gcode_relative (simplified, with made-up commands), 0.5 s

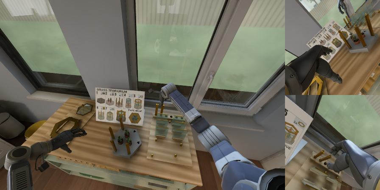R 680 -206 229, -1 0 -100, 98 -20 -1, 35, tips 15 22 124, 24 71 125, 6 72 125, -10 40 66, -21 39 60. L 446 354 174, 26 -22 -94, -72 60 -34, 96, tips 15 12 123, 21 -106 124, 4 -106 125, -13 -107 122, -28 -104 102. Base. Camera 118 -7 802, 75 -7 -66, -9 -100 0

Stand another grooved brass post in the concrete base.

T1 G91 G1 X25.5 Y-25.0 Z-24.5 A0.0 B0.2 C-2.8 S35.2
